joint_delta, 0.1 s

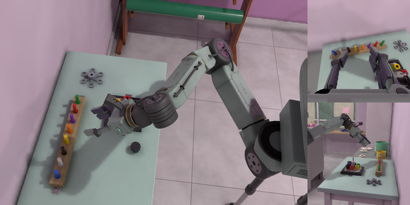R joints 56 107 -61 120 71 -91 -106, 762 32 173, 76 -9 -64, -14 -99 -3, 60. Torso joints 545. Base. Camera 558 535 1054, 4 -57 -82, -98 -17 7

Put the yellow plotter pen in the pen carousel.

R502498491502483513481500 B500500500
